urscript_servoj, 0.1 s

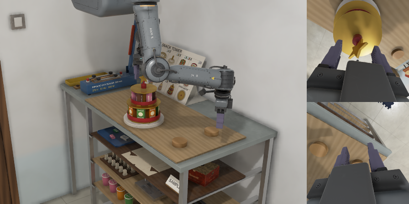R joints -7 13 24 86 -72 -75 96, 333 -399 158, 0 0 -100, -74 -68 0, 45. L joints 82 9 -134 116 -50 -26 -145, 248 77 246, 0 -1 -100, 40 -91 1, 70. Torso joints 787. Base. Camera -851 -1588 935, 53 76 -38, 82 -57 1
servoj([-0.1146, 0.2253, 0.4135, 1.4999, -1.2541, -1.3029, 1.6717]) # right
rq_move(133) # right
servoj([1.4297, 0.1605, -2.3405, 2.0282, -0.8753, -0.4513, -2.5384]) # left
rq_move(64) # left
set_torso([0.787])
set_base([0.000, 0.000, 0.0000])

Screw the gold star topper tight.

servoj([-0.1129, 0.2228, 0.4182, 1.5014, -1.2616, -1.3068, 1.6744]) # right
servoj([1.3126, 0.2696, -2.1882, 2.0132, -1.0243, -0.5021, -2.1462]) # left
set_torso([0.786])
